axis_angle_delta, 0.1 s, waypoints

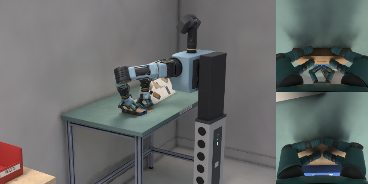R 423 18 855, 0 5 -100, -100 -7 0, 3, tips 19 -10 109, 19 10 109, -19 10 109, -19 -9 109. L 411 177 876, 4 -43 -90, 100 7 1, 37, tips 19 27 111, 19 -27 111, -19 -26 110, -19 26 110. Base. Camera -1289 2094 1684, 63 -74 -25, -76 -65 -1

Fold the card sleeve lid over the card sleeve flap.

right position: 0.1 0.0 -0.4; rotation: -0.04 0.95 -0.31 0.1; gripper: 0.4; thumb: 0.0 -0.1 0.0; index: 0.0 0.0 0.0; middle: 0.0 0.1 0.0; ring: 0.0 0.0 -0.1
left position: -0.1 0.1 -1.4; rotation: 0.64 0.61 0.47 0.6; thumb: 0.0 -0.1 0.0; index: 0.0 -0.1 0.1; middle: 0.0 -0.7 0.4; ring: 0.0 0.5 0.2
base: -0.1 0.0 0.0
